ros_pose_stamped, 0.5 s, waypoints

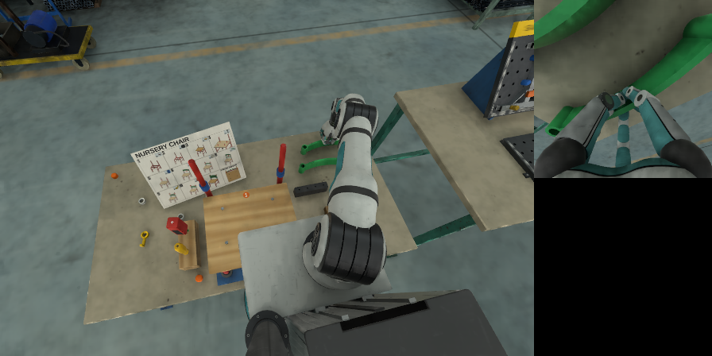R 666 -303 42, 0 0 -100, 100 -1 0, 14, tips 0 -2 146, 10 -2 149, 11 19 146, -12 18 146, -10 -3 148. Base. Head -12 62. Camera 7 171 1033, 46 -10 -88, -21 -98 0
pose: {position: {x: 0.6659, y: -0.3026, z: 0.0423}, orientation: {x: 0.710, y: 0.704, z: 0.000, w: 0.002}}
gripper: {position: 0.0144}
thumb: {thumb_x: 0.0000, thumb_y: -0.0021, thumb_z: 0.1457}
index: {index_x: 0.0099, index_y: -0.0021, index_z: 0.1495}
middle: {middle_x: 0.0109, middle_y: 0.0187, middle_z: 0.1457}
ring: {ring_x: -0.0118, ring_y: 0.0183, ring_z: 0.1459}
little: {little_x: -0.0103, little_y: -0.0025, little_z: 0.1482}
base: {forward: 0.0000, left: 0.0000, turn_left: 0.000}
head: {pan: -0.210, tilt: 1.082}

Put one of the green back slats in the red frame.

pose: {position: {x: 0.6646, y: -0.3007, z: 0.0738}, orientation: {x: 0.710, y: 0.704, z: 0.000, w: 0.003}}
gripper: {position: 0.0000}
thumb: {thumb_x: 0.0000, thumb_y: 0.0131, thumb_z: 0.1357}
index: {index_x: -0.0177, index_y: 0.0056, index_z: 0.1288}
middle: {middle_x: 0.0000, middle_y: -0.0002, middle_z: 0.1339}
ring: {ring_x: 0.0003, ring_y: -0.0006, ring_z: 0.1337}
little: {little_x: 0.0138, little_y: 0.0045, little_z: 0.1301}
base: {forward: 0.0000, left: 0.0001, turn_left: 0.000}
head: {pan: -0.208, tilt: 1.082}
